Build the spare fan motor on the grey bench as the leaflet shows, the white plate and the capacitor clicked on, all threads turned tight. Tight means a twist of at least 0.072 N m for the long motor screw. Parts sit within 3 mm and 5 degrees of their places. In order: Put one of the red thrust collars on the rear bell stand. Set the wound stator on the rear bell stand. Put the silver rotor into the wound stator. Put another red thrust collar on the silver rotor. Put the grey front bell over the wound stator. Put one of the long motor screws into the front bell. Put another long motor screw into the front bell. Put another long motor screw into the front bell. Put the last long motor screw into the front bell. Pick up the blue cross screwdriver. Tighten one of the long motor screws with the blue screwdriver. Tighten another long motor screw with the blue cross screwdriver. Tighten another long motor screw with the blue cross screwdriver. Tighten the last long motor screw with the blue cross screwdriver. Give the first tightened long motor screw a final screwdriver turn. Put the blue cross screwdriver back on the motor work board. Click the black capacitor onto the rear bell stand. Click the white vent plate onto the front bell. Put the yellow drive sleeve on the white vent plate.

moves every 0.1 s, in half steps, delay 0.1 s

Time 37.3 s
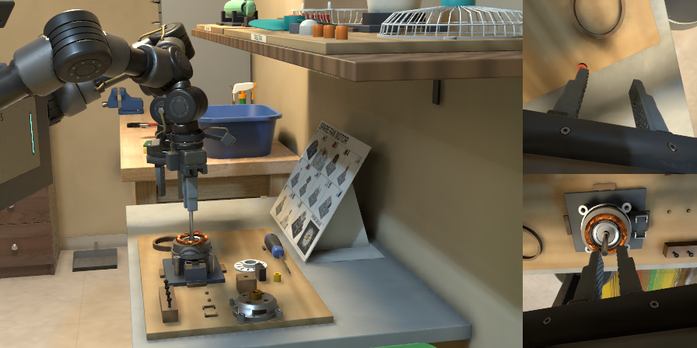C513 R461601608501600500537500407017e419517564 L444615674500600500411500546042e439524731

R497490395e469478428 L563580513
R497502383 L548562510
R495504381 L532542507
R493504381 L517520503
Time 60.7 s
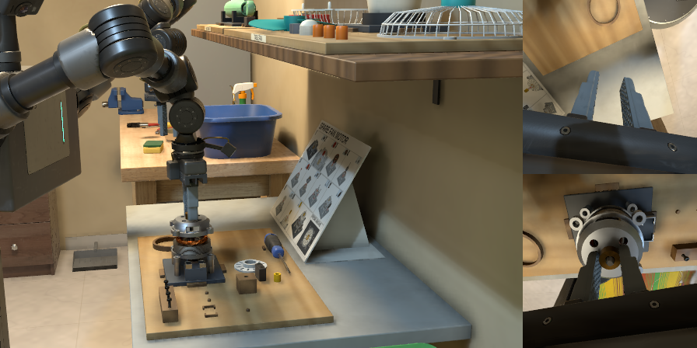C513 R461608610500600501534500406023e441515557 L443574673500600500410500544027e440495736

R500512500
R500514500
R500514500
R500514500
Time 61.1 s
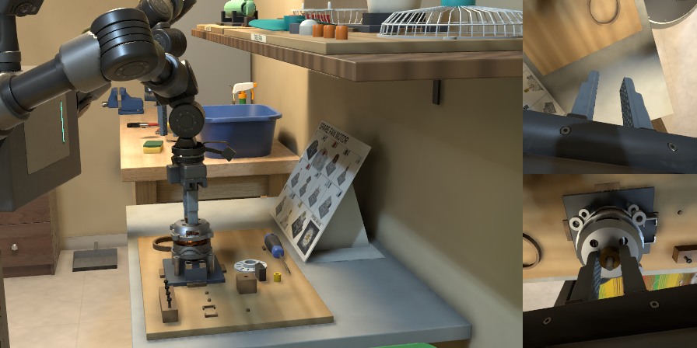C513 R461610610500600501534500406023e441517557 L443574673500600500410500544027e440495736

R500514500
R500512500
R500512500
R500512500
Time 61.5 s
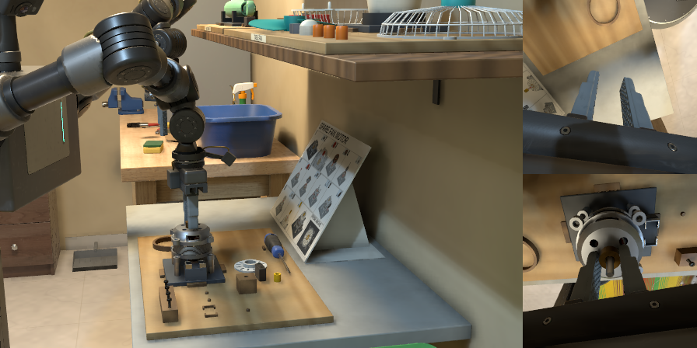C513 R461612610500600501534500406023e442518557 L443574673500600500410500544027e440495736

R500510500
R498506500
hold
hold
R498506500500500500510
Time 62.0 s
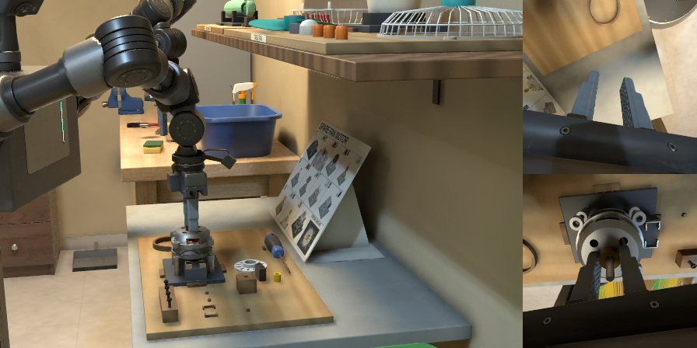C513 R461614610500600500534500406023e443519557 L443574673500600500410500544027e440495736

hold
hold
R500504500
hold
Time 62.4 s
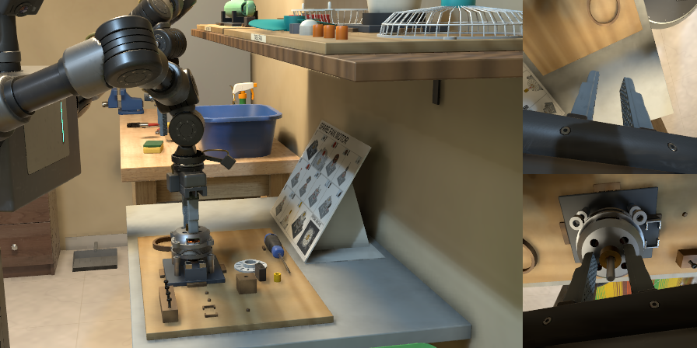C513 R461614610500600500534500406033e443520557 L443574673500600500410500544027e440495736

hold
R500488500
R500472498
R494454491500496500500e478454490
R484450480500488500496e472448481
R469464463500478500500
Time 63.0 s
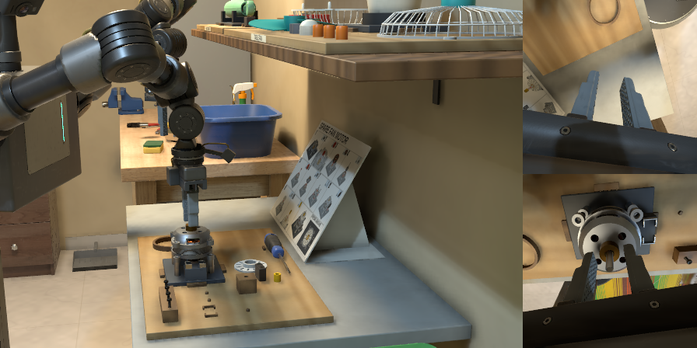C513 R461609610500600500535500406033e441516556 L443574673500600500410500544027e440495736

R458486447500470500500
R454506437500466500500
R455516433498462502500
R468528433498462502500
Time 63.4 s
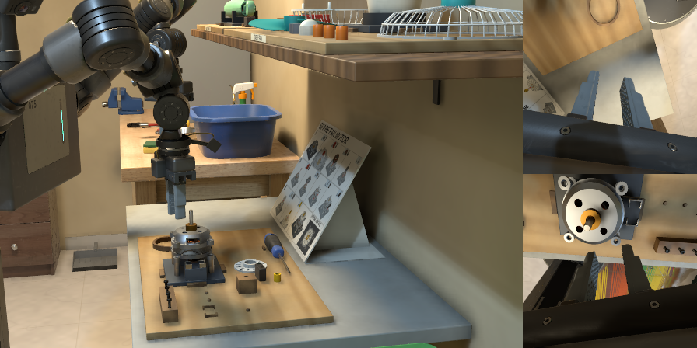C513 R453604601501600500551500414029e436511547 L443574673500600500410500544027e440495736

R484538434500460500500
R500548433500462500500
R508552432500462500500e487526450
R512554433498462500500e488524455
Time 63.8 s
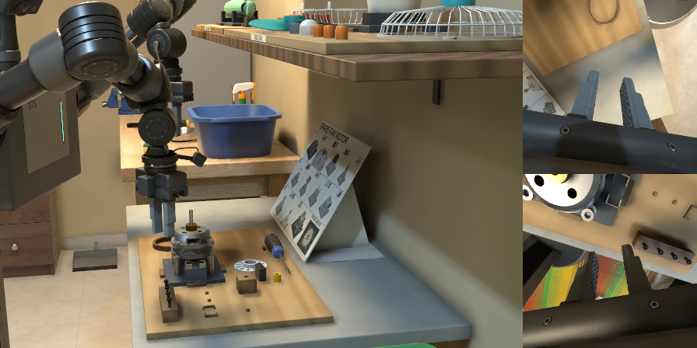C513 R449611588500600500572500431029e433515535 L443574673500600500410500544027e440495736

R511550439500466500500
R510538454500474500500
R507526468500482500500
R503514485
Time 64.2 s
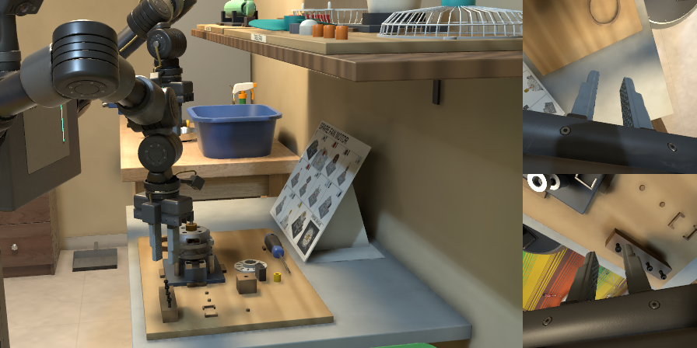C513 R452620575500600500586500449029e431521526 L443574673500600500410500544027e440495736

hold
hold
hold
hold
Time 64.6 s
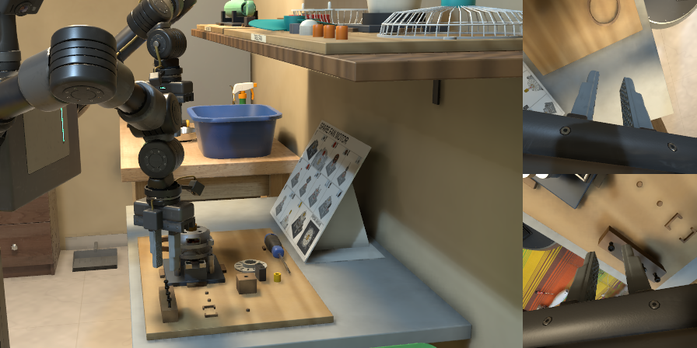C513 R452622574500600500588500452029e431523525 L443574673500600500410500544027e440495736

R500508500
R500516500
R500530500
R500538500500498500500
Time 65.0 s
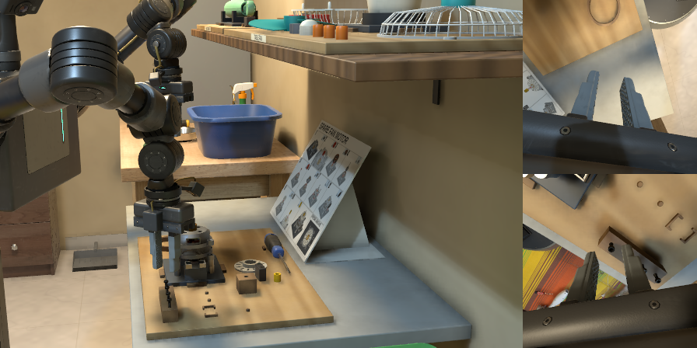C513 R452623574500600500588500452029e432523525 L443574673500600500410500544027e440495736

R500534498
R500524498
R500512500
hold
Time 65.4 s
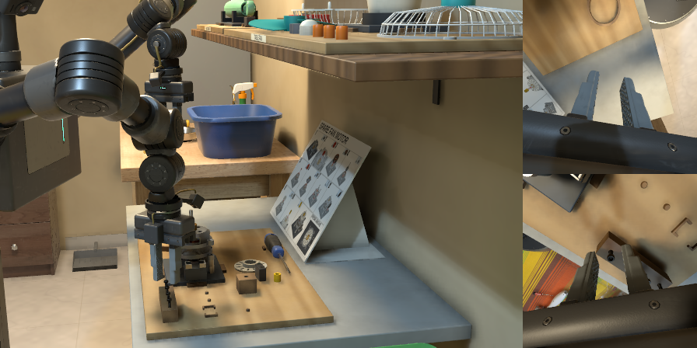C513 R452629573500600500588500453029e433528525 L443574673500600500410500544027e440495736

hold
R500502500500500500471
hold
hold
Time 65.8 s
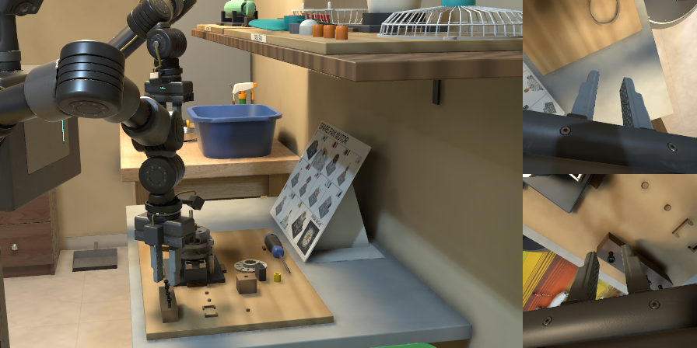C513 R452629573500600500588500453020e433528525 L443574673500600500410500544027e440495736

hold
hold
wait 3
R500486500
R500466500
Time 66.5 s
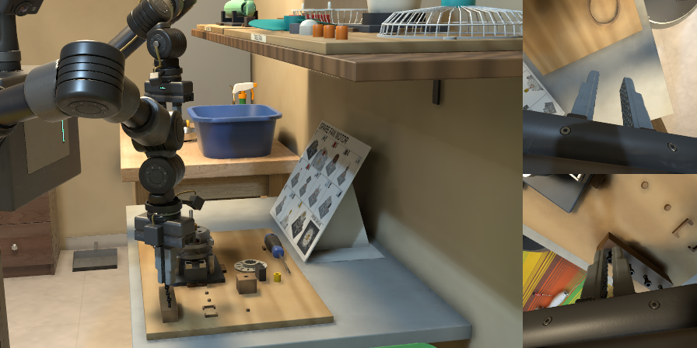C513 R452629573500600500588500453007e433528525 L443574673500600500410500544027e440495736

R500434502e476440502
R501410504
R511404516
R526416534498498500500
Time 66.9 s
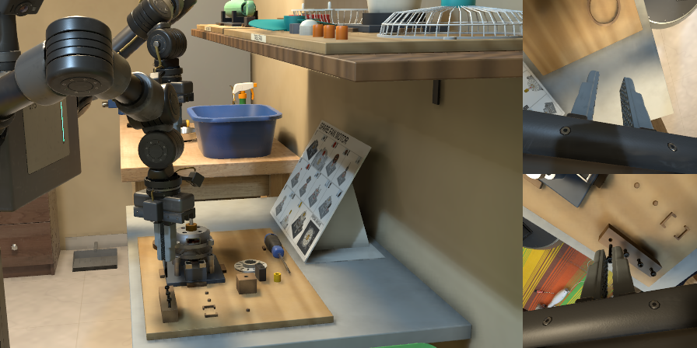C513 R453615574500600500588500453007e430519525 L443574673500600500410500544027e440495736

R547440561
R563462582500496500500
R564476596500494500500e534478598
R555478602500494500500
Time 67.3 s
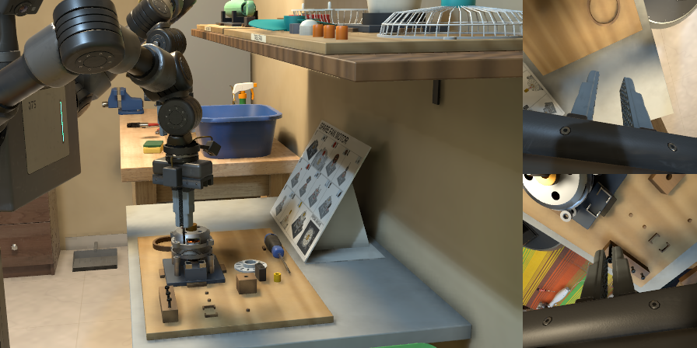C513 R462603586500600500589500455007e432511536 L443574673500600500410500544027e440495736

R535478607500496500500
R516478613502496500500
R504484611502496500500
R502494601500496498500
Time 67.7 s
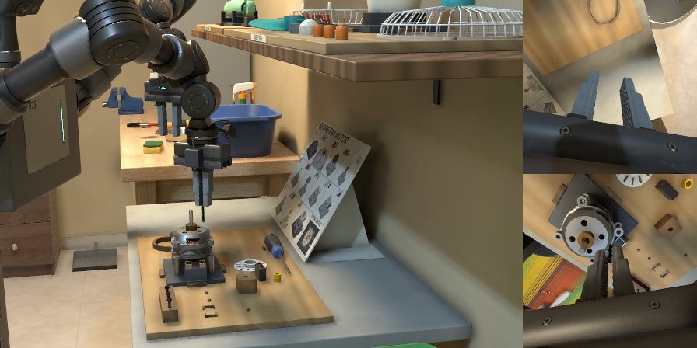C513 R468599608499600500591500458007e437509556 L443574673500600500410500544027e440495736

R499518575500496500500
R500540545
R501544516
R501536504
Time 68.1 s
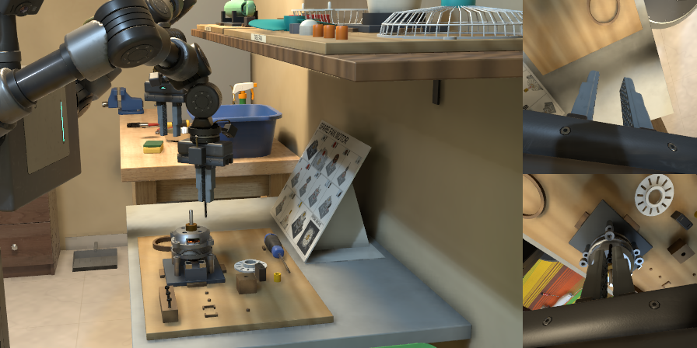C513 R468603621499600499592500460007e440512570 L443574674500600500410500544027e440495736

R500520498
R498510500
hold
hold
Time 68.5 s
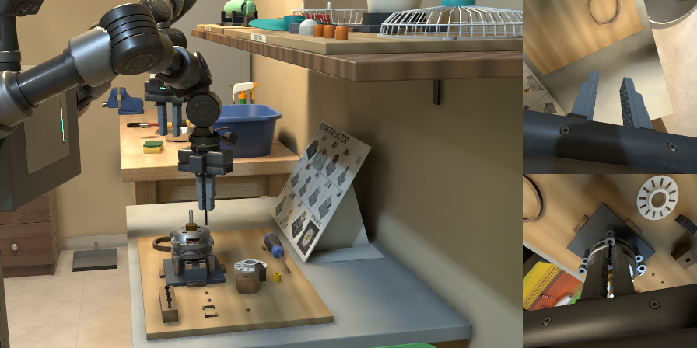C513 R468606622499600500592500460007e442515570 L443574673500600500410500544027e440495736

hold
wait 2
R500502498
hold
hold
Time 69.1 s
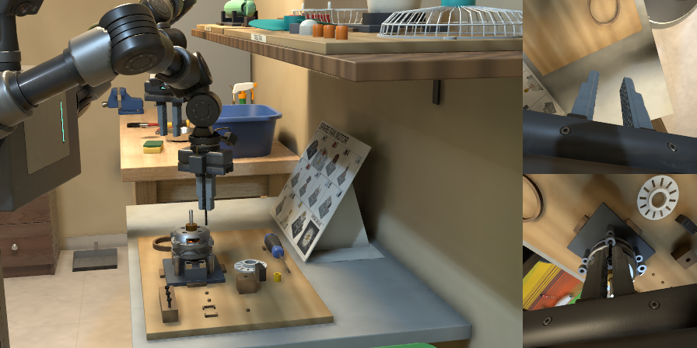C513 R468606621499600500592500460007e442515570 L443574673500600500410500544027e440495736

hold
R500504500
R500508500502500500500
R498512500
R498512498502500500500
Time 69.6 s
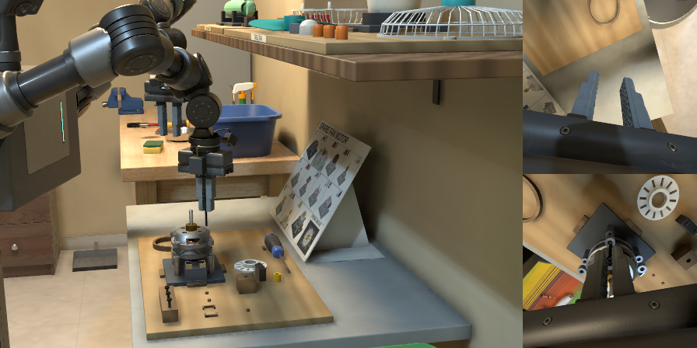C513 R468607621499600500592501460007e442515570 L443574673500600500410500544027e440495736

R500512500
R500514500
R500514502
R500514500
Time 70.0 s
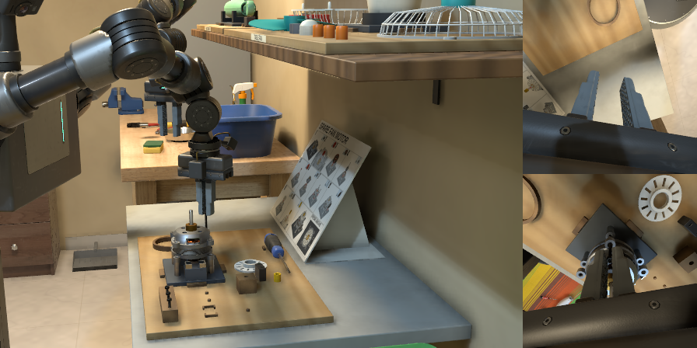C513 R468609621500600501592501460007e443517569 L443574673500600500410500544027e440495736

R500514500
R500514500
R500512500
R500512500
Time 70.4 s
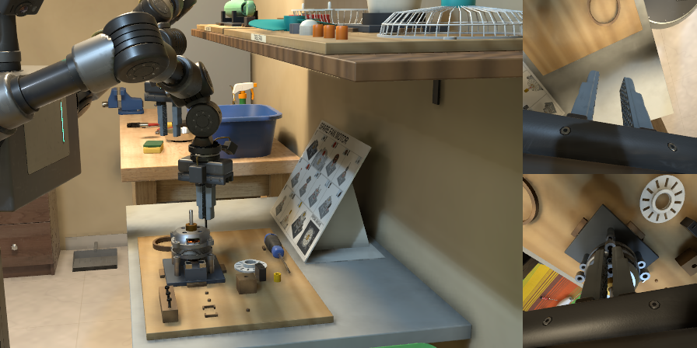C513 R468611621499600501592501460007e443518569 L443574673500600500410500544027e440495736

R500512500
R500514500
R500514500
R498514500
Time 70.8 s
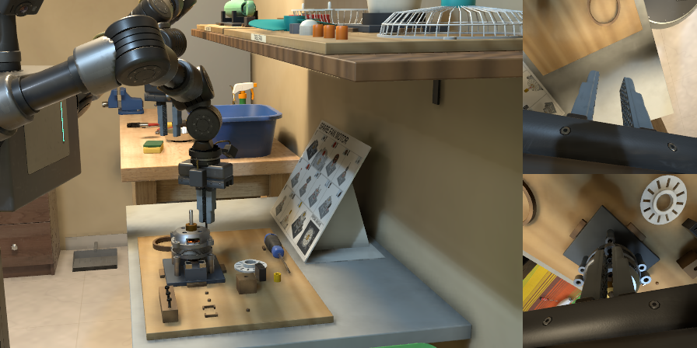C513 R468613621500600501592501460007e444520569 L443574673500600500410500544027e440495736

R498514500e498494502
R500514500
R500512500
R500512500
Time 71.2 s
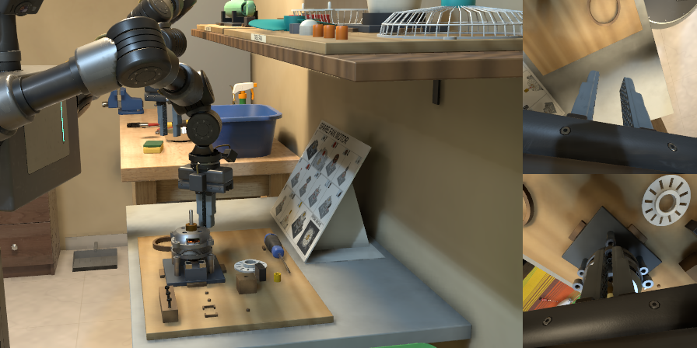C513 R468616621500600501592501460007e444520570 L443574673500600500410500544027e440495736

R500510500
hold
R500504500
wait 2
R500504500500500500510
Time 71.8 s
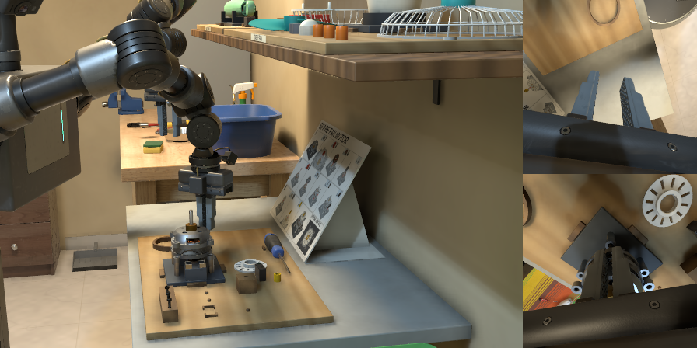C513 R468617621500600501592501460007e445521570 L443574673500600500410500544027e440495736

hold
hold
hold
hold
hold
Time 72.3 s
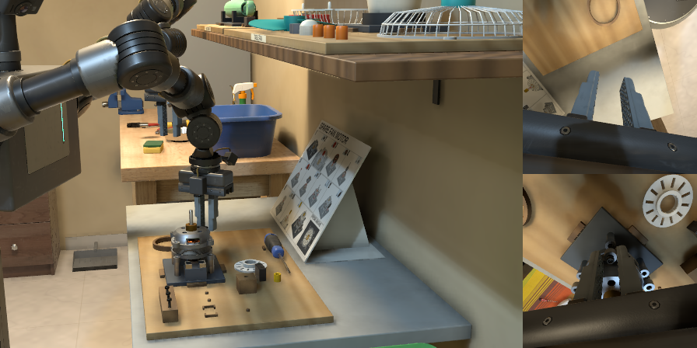C513 R468617621500600501592501460017e445522570 L443574673500600500410500544027e440495736

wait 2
R500486500
R500466498
R500434498
R497416492500500500511
R491420471500498500500
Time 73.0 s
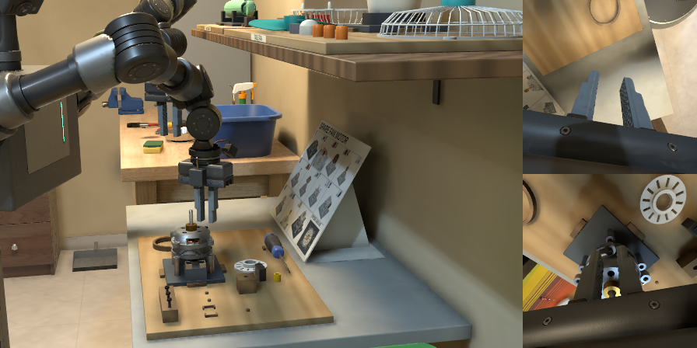C513 R468611621500600501592501460017e443517569 L443574673500600500410500544027e440495736

R484444444500496500500
R476476413500496500500
R472500391500496500500
R469518382500494500500e467492396
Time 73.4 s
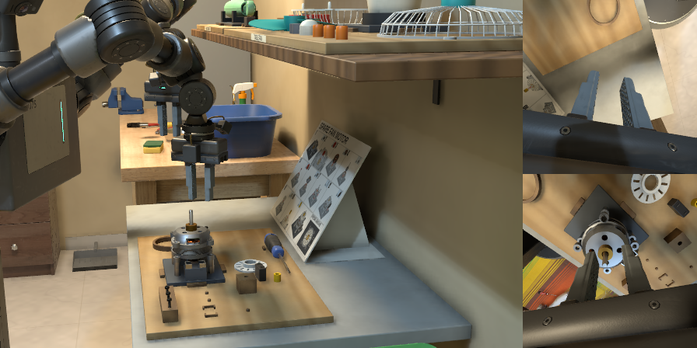C513 R466598612500600501592500462028e438508559 L443574674500600499410500544027e440495736

R469526384498494500500
R469538386498494500500
R470548392498494500500
R471558393500494502500
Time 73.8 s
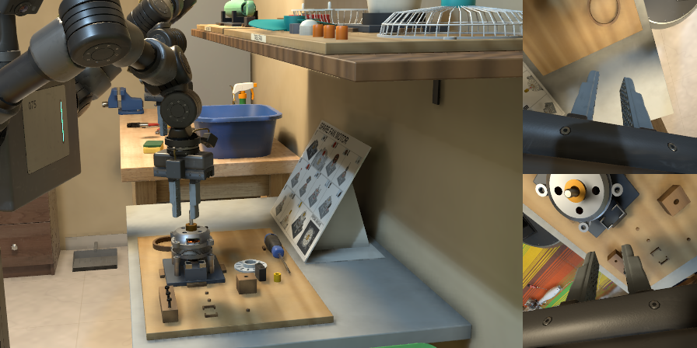C513 R460603589501600500594500465028e432510539 L443574673500600500410500544027e440495736

R471562397500494502500
R477564415e472532434
R483562438498496500500
R490550465
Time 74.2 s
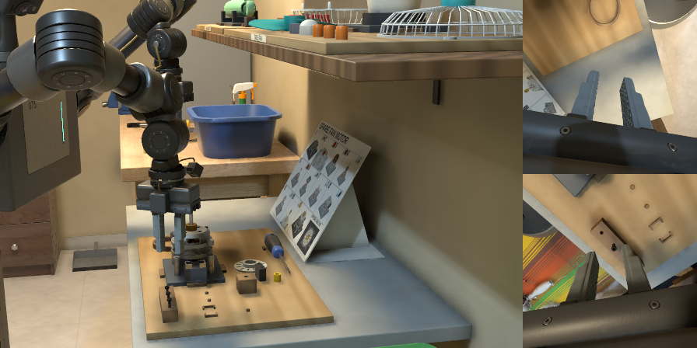C513 R454614569500600501595501469028e426518522 L443574673500600500410500544027e440495736

R496536487
R500520498
hold
hold
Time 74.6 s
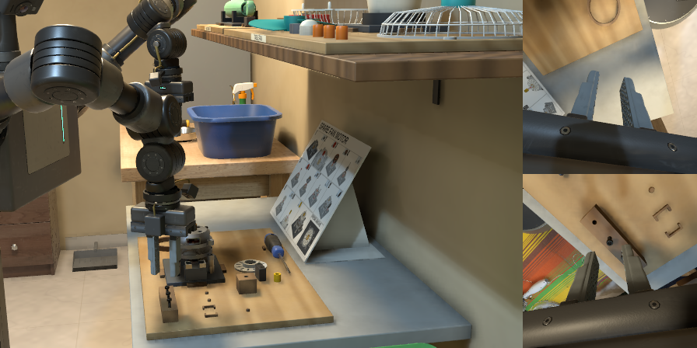C513 R453622564499600500595501470028e427523519 L443574673500600500410500544027e440495736

R500502500
hold
R500506500
R500512500
R500522500
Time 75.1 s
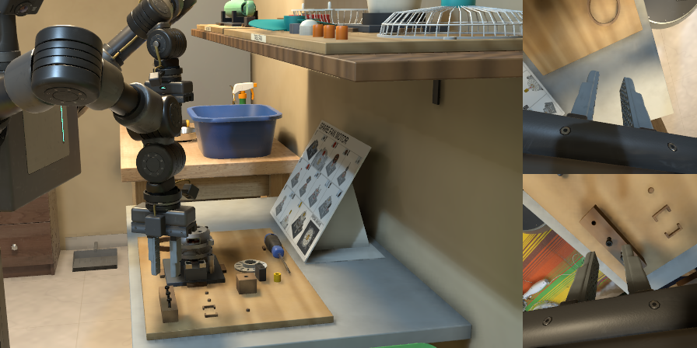C513 R453622564500600500595500470028e427523519 L443574673500600500410500544027e440495736

R500534500500500498500
R500536502
R500530500
R500520500
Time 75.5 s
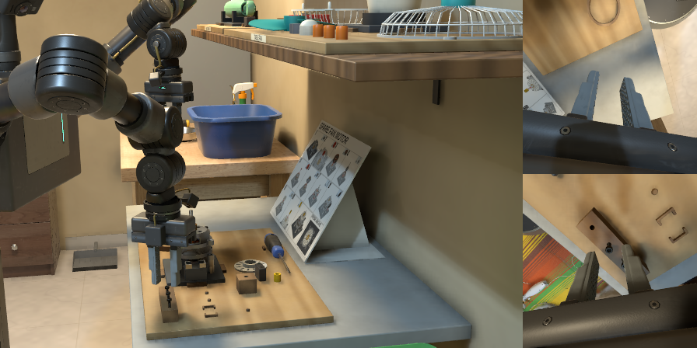C513 R453627565500600500595500470028e428527519 L443574673500600500410500544027e440495736

hold
hold
hold
R500502500500500500471
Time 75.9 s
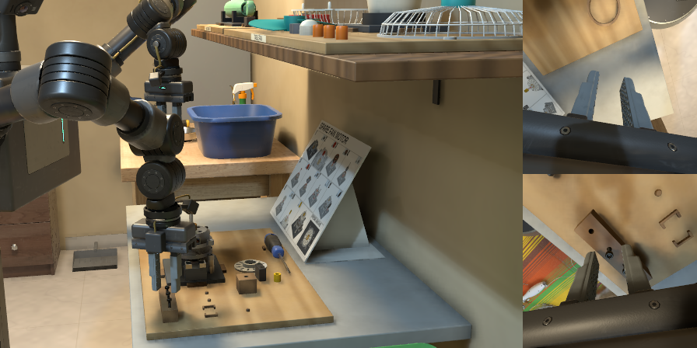C513 R453629565500600500595500470028e429528519 L443574673500600500410500544027e440495736

hold
hold
hold
hold
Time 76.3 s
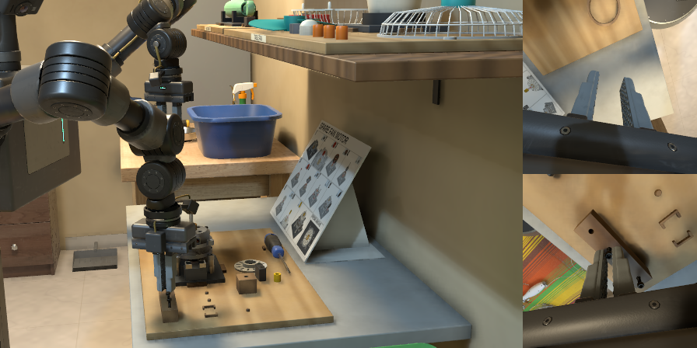C513 R453629565500600500595500470008e429528519 L443574673500600500410500544027e440495736

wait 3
R500484500
R500462500
R500426500
R499404504e464424500
